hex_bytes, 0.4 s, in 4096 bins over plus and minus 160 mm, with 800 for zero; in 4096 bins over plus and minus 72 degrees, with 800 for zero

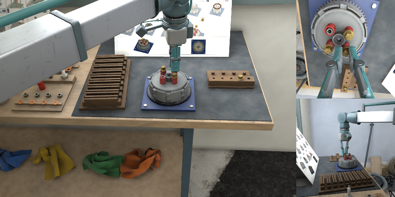R 53 479 688, 0 100 0, -11 0 99, 12. Base. Camera 581, -3 66 75, 100 5 0

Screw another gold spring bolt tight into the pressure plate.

7FE7FB7FF800801B3DFF9800800800
